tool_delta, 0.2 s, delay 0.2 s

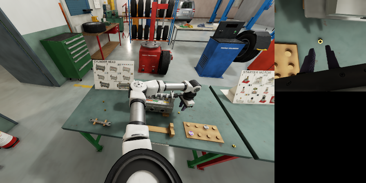R 354 597 434, 1 100 0, -14 0 99, 26. Base. Camera 1476, 0 69 72, 100 0 0

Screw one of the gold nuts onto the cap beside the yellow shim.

R500500557500500520500 B500500500
